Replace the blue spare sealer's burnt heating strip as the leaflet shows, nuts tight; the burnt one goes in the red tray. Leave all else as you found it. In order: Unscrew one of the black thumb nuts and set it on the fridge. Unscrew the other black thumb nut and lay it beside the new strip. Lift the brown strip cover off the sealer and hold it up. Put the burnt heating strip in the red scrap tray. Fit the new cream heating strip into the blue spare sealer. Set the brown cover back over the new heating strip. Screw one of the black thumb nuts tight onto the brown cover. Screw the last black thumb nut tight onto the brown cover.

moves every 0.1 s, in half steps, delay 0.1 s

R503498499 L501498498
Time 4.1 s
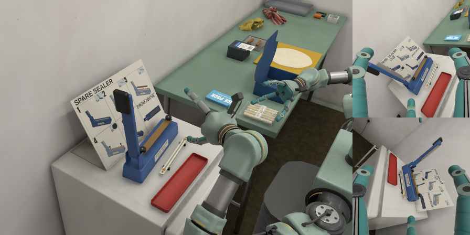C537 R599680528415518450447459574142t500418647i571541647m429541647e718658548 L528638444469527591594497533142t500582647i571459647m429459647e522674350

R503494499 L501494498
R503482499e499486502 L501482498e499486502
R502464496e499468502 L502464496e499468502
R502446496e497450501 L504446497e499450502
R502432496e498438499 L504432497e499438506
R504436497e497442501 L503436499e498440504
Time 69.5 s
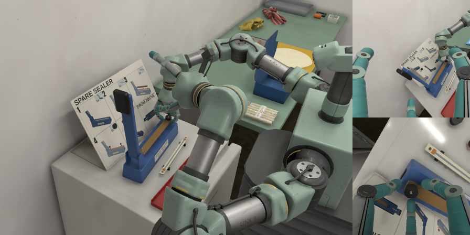C537 R505716544500600501464501407043t500470647i525515646m475514646e573638556 L504610442456527586588497547142t500582647i571459647m429459647e512646349

Rt500505500i497498501m503498501
Rt500506500
Rt500506500i496497500m504498500
Rt500506500i495497500m505497500
Rt500506500i495497500m505497500
Rt500506500i495497500m505497500
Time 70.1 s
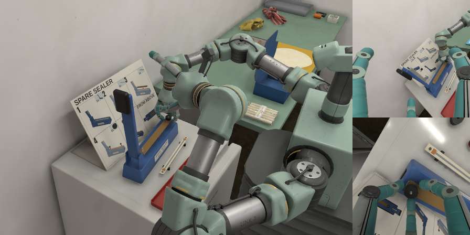C537 R505716544500600501464501407030t500478647i521512647m479512647e573638556 L504610442456527586588497547142t500582647i571459647m429459647e512646349

Rt500503500i495497500m505497500
Rt500500499i495497499m506497499
Rt500503499i497498499m503498499
R503498499t500507497i494496496m507496496
Rt500511496i490494495m511494494
Rt500511495i488494494m513493493
hold
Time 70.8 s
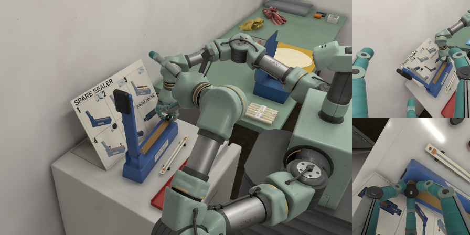C537 R505716544500600501464501407022t500482647i517509647m482509647e573638556 L504610442456527586588497547142t500582647i571459647m429459647e512646349

Rt500509497i490495496m511495495
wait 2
Rt500510496i489494495m512494494
Ri488494494m513494494
R503498499500492500500
R503498499498456499500t500509496i490495495m510495495
R503498499498414499500i489495495m511494495
R503498499500380500500i491495495m510495495
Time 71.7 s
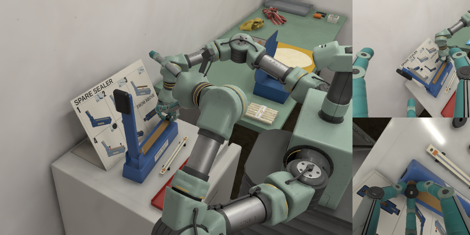C537 R505716544500600500473500404022t500482647i516510647m483509647e573638556 L504610442456527586588497547142t500582647i571459647m429459647e512646349

R503496499500362500500t500508497i493494496m509496496
R503496499500356500500t500508496i492493495m511496495
R503498499500352500500t500509496i491492495m512496495
R503498499500352500500i492493495m511496495
R503496499500352500500t500508497i493494496m510497496
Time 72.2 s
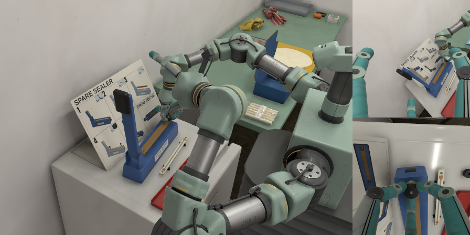C537 R505716544500600500567500426022t500482647i516510646m483509647e572638556 L504610442456527586588497547142t500582647i571459647m429459647e512646349

R503496499500352500500t500507497m509497496
R504496500498352499500
R504498500498352499500t500508497i491494496m509496496
R504498500500352500500t500509496i490493495m511495495
R504498500500352500500t500510496i489492495m512494495
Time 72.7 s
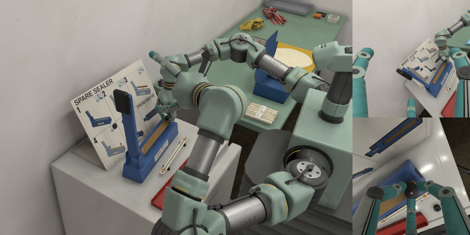C537 R505716544500600500599500514022t500482647i517510646m483510647e572637556 L504611442456527586588496547142t500582647i571459647m429459647e512646348

R504496500500352500500
R504498500500352500500
R504498500500352500500i489492494
R504498502500352500500
R504498502500352500500
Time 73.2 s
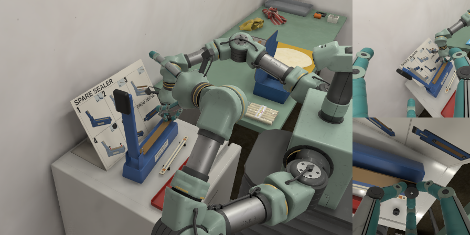C537 R505716544500600500544500590021t500482647i516510647m483509647e572637556 L504610442456527586588497547142t500582647i571459647m429459647e512646348

R504498502500352500500
R504498502500350500500
R504498502500350500500
R504498502500352500500
R504498502500352500500
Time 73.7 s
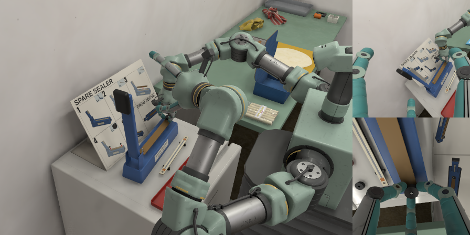C537 R505716544500600500449500586021t500482647i516510647m483509647e572637556 L504610442456527586588497547142t500582647i571459647m429459647e512646349

R502498501500360500500
R502498501500396500500
R502498501500438500500
hold
hold
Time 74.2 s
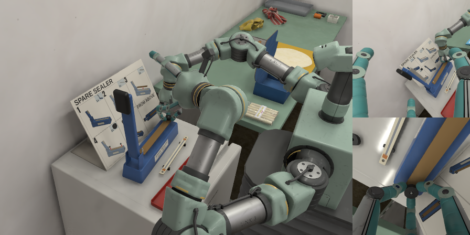C537 R505716544500600500408500539021t500482647i516510646m483509647e572637556 L504610442456527586588497547142t500582647i571459647m429459647e512646349

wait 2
Rt500507497i493494496m509496496
Rt500503499i498498499m503499499
R502496501t500499500i501500500m499500500
Rt500498500i502501500m498501500
Rt500497500i503502500m497502500
Rt500496500i504502500m497503500
R504498500t500495499m497503500
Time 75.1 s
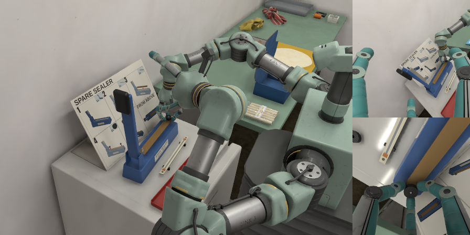C537 R505716544500600500407500537029t500478647i519511647m480511647e572637556 L504611442456527586588496547142t500582647i571459647m429459647e512646349

Rt500497499
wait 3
R504496500
R504494500500506500500
R504494500500542500500
R504494500500586500500
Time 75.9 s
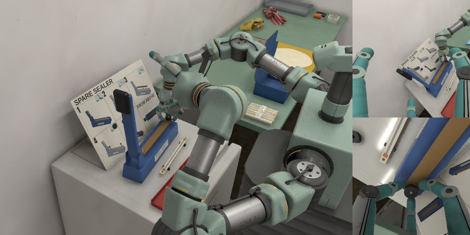C537 R505715544500600500408500539034t500475646i521512647m478513647e572636556 L504610442456527586588497547142t500582647i571459647m429459647e512646349

R502496501500620500500
R502496501500638500500
R502498501500644500500
R503498499499646502500e496500495
R504498500499646502500
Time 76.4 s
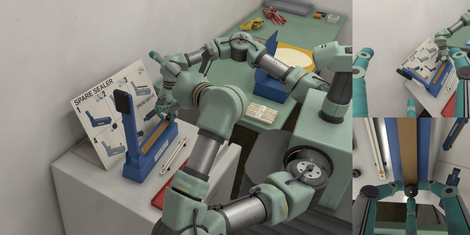C537 R505715544501600500463500593034t500475646i521512647m478513647e572637556 L504610442456527586588497547142t500582647i571459647m429459647e512646349

R504498500499646502500
R504498500500648500500
R504498500500648500500
R504498500500648500500
R503498499500646500500
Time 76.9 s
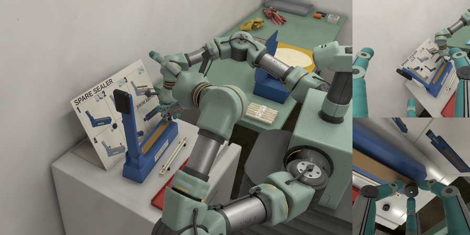C537 R505715544500600500547500588034t500475646i521512647m478513647e572636556 L504610442456527586588497547142t500582647i571459647m429459647e512646349

R504498502500646500500
R504496502500646500500
R504496502500648500500
R503496499500648500500
R503498499500648500500
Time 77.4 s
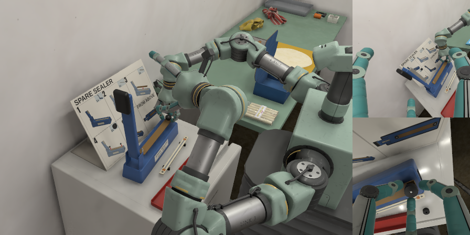C537 R505715544500600500599500511034t500475646i521512647m478513647e573637556 L504610442456527586588496547142t500582647i571459647m429459647e512646349

R503498499500648500500
R504498500500646500500
R504498500500646500500
R504498500500646500500
R504498502500648500500
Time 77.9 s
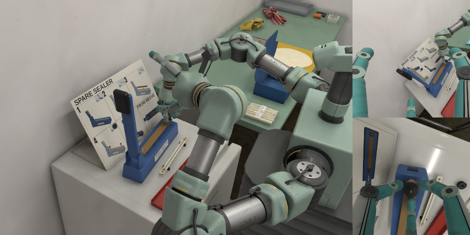C537 R505715544500600500557500418034t500475646i521512647m478513647e573638556 L504610442456527586588497547142t500582647i571459647m429459647e512646349

R502498501500648500500
R502498501500648500500
R503498499500646500500
R504498500500646500500
R504498500500646500500
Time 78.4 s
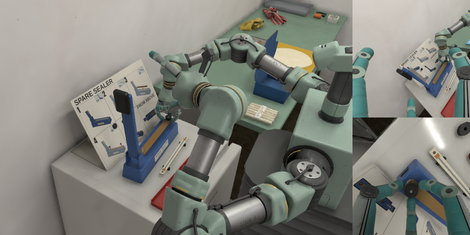C537 R505715544500600500473500404034t500475646i521512647m478513647e573638557 L504610442456527586588497547142t500582647i571459647m429459647e512646349

R504496500500640500500
R504496500500604500500
R504496502500562500500
hold
hold
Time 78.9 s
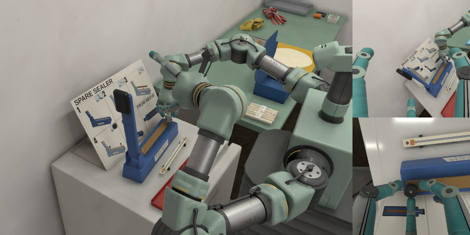C537 R505715544500600500412500453034t500475646i521512647m478513647e573639557 L504610442456527586588497547142t500582647i571459647m429459647e512646349

hold
hold
R503500499t500504500i496498500m505497500
R503502499t500505500i495497500
R503504499m506497500
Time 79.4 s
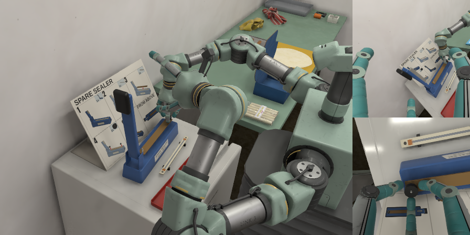C537 R505715544500600500410500456028t500478646i519511647m481511647e573639557 L504610442456527586588497547142t500582647i571459647m429459647e512646349

Rt500505500i495497499m506497499
Rt500505500i495497499m501499499
R504500500500494500500t500502499i496498498m504498498
R504500500500458500500t500505497i493496496m509495496
R504500502500416500500t500508496i489493494m513493494
R504498502500380500500t500505498i493495497m510495496
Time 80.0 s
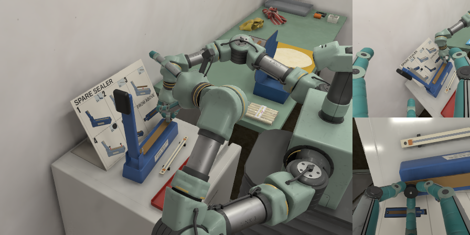C537 R505716544500600500414500448023t500480646i516510646m483509647e573640557 L504610442456527586588497547142t500582647i571459647m429459647e512646349

R504498502500362500500
R504498500500356500500t500505498
R504498500500354500500i492495496m509495496
R503498499500352500500t500506497i491494495m510494495
R502498501500352500500t500507497i490494495m511494495
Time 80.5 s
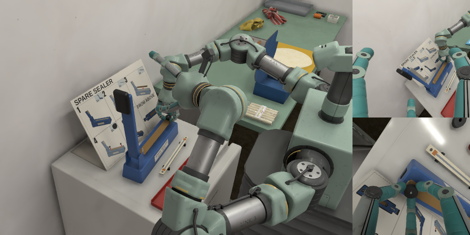C537 R505716544500600500487500401022t500480646i516509646m483509647e573639557 L504610442456527586588496547142t500582647i571459647m429459647e512646349

R502498501500352500500t500508497i489494495m512494494
R502498501500352500500
R502498501500352500500
R503498499500352500500
R503498499500354500500
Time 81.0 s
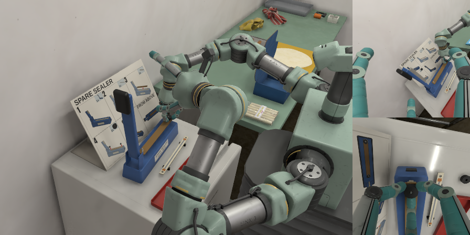C537 R505716544500600500575500434022t500481646i516509646m484509646e572638556 L504610442456527586588497547142t500582647i571459647m429459647e512646349

R503498499500354500500
R503498499500354500500
R503498499500352500500
R503498499498352499500
R503498499498352499500
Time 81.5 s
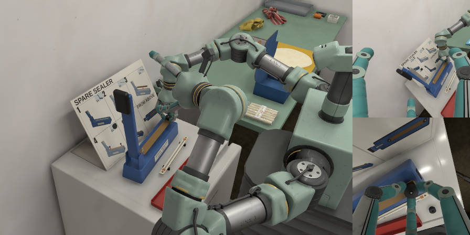C537 R505716544500600501597500525022t500481646i516509646m484510646e572637556 L504610442456527586588497547142t500582647i571459647m429459647e512646349

R503498499498352499500
R503498499500352500500
R503498499500352500500
R504498500500354500500
R504498500500354500500
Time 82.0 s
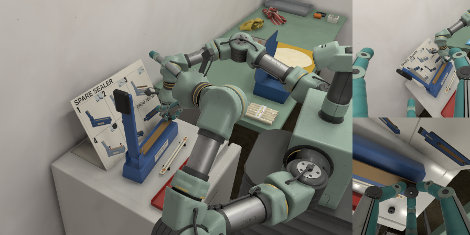C537 R505716544500600500533499594022t500481646i516510646m484510647e572637556 L504610442456527586588497547142t500582647i571459647m429459647e512646349

R503498499500354500500
R503498499500352500500
R503498499498352499500
R503498499498352499500
R503498499498360499500
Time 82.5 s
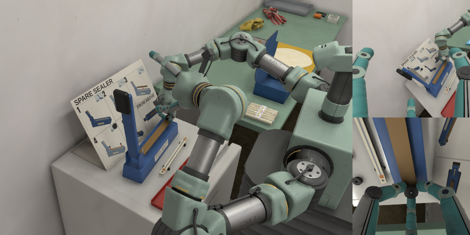C537 R505716544500600500441500581022t500481646i516510646m484510647e572637556 L504610442456527586588497547142t500582647i571459647m429459647e512646349

R504500500500396500500
R504498500500438500500
hold
hold
hold
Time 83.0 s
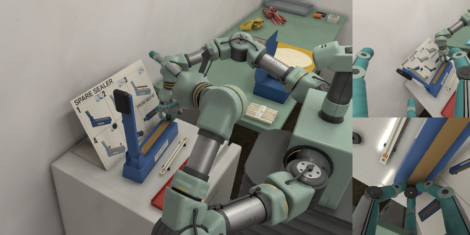C537 R505716544500600500407500538022t500481646i516510646m483510647e572637556 L504610442456527586588497547142t500582647i571459647m429459647e512646348

Rt500506497i491494495m510495495
Rt500505498i493495497m508496497
Rt500502499i497498499m503498499
Rt500499500i501500500m499500500
Rt500498500i502501500m498501500
Rt500497500i503502500m497501500
Rt500496500i503502500m497502500
Rt500497500
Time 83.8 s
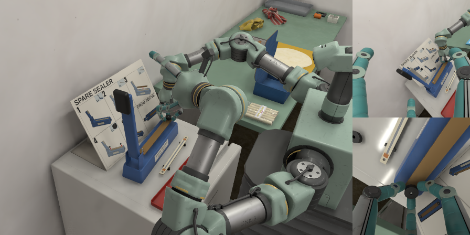C537 R505716544500600500407500537029t500478646i519511647m480511647e572637556 L504610442456527586588497547142t500582647i571459647m429459647e512646349

Ri503501500m498501500
R502496501
R502494501t500499501
R502492501500508500500
R503494499500544500500
R504494500499586502500
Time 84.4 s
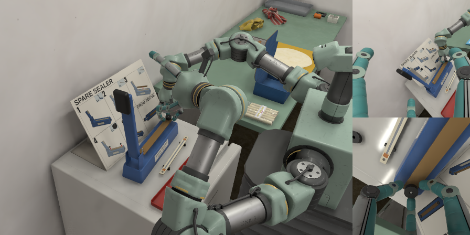C537 R505715544501600500409500542034t500475647i522512647m478512647e572636555 L504610442456527586588497547142t500582647i571459647m429459647e512646349

R504496500499620502500e495502497
R504498502500638500500
R504498502500644500500
R502498501500646500500
R504498500502646501500
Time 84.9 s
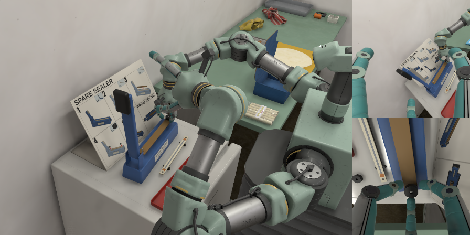C537 R505715544500600500463500593034t500475647i522512647m478512647e572636555 L504610442456527586588497547142t500582647i571459647m429459647e512646349

R504498500502646501500
R504498500500646500500
R504498500500648500500
R504498500500648500500
R503498499500648500500
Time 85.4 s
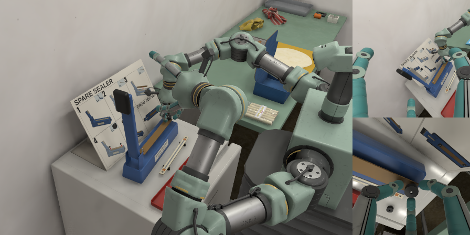C537 R505715544500600500564500577034t500475647i522512647m478512647e572637556 L504610442456527586588497547142t500582647i571459647m429459647e512646349

R502496501500646500500
R502496501502646501500
R504496502502646501500
R504498500502648501500e496500495
R504498500499648502500
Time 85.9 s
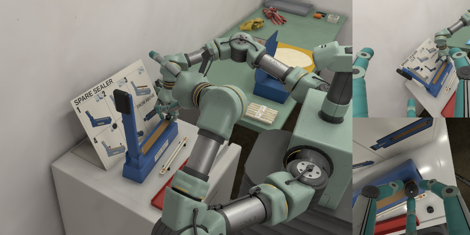C537 R505715544500600500600500501034t500475647i522512647m478512647e572637556 L504610442456527586588497547142t500582647i571459647m429459647e512646349

R504498500499648502500
R504498500500646500500
R504498500500646500500
R502498501500646500500
R502498501500648500500
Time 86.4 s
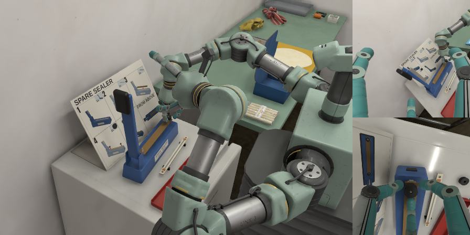C537 R505715544500600500557500418034t500475647i522512647m478512647e573637556 L504610442456527586588497547142t500582647i571459647m429459647e512646348

R502498501500648500500
R503498499500648500500
R504498500500648500500
R504498500500646500500
R504498500500646500500
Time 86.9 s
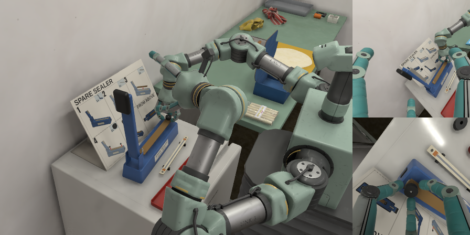C537 R505715544500600500463500407034t500475647i522512647m478512647e573638556 L504610442456527586588496547142t500582647i571459647m429459647e512646348

R504498500500640500500
R504496500500604500500
R504496500500562500500
hold
R502498501
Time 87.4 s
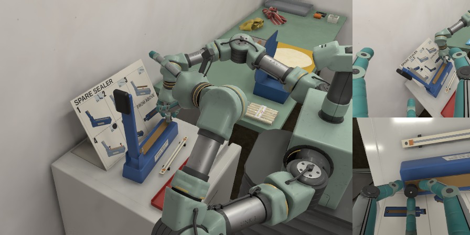C537 R505715544501600500410500456034t500475647i522512647m478512647e573639557 L504610442456527586588497547142t500582647i571459647m429459647e512646348

hold
hold
R503500499t500505500i496498500m505497500
R504502500t500506500i495497500
Rt500506500m506497500
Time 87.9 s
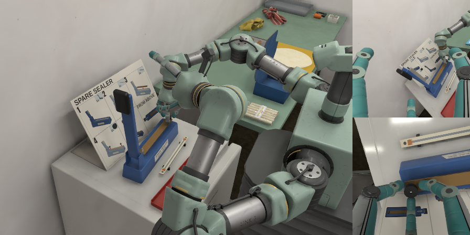C537 R505715544501600500410500457027t500479647i519511647m481511647e573639557 L504610442456527586588497547142t500582647i571459647m429459647e512646348

Rt500506500i495497500m506497500
Rt500501499i495497499m501499499
R502498501499494502500t500503498i498499499m503498498
R502500501499458502500t500506497i495497497m508495496
R502498501500414500500t500509497i492496496m511494495
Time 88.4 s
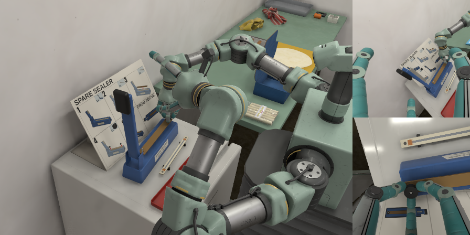C537 R505716544500600500412500453023t500481647i517510647m483510647e573639557 L504610442456527586588497547142t500582647i571459647m429459647e512646348

R503498499500380500500i492495496
R503498499502362501500
R503498499500356500500
R503498499500354500500i492495496
R503498499500352500500t500509496i491494495m511494495
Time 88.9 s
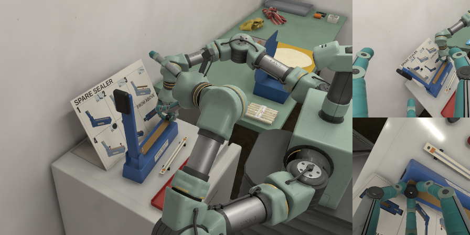C537 R505716544500600500469500405021t500482647i516510647m484509647e573639557 L504610442456527586588497547142t500582647i571459647m429459647e512646348

R503498499500352500500t500510496i489493495m512493495
R503498499500352500500i489493494m513493494
R503498499500352500500
R503498499500354500500
R503498499500354500500
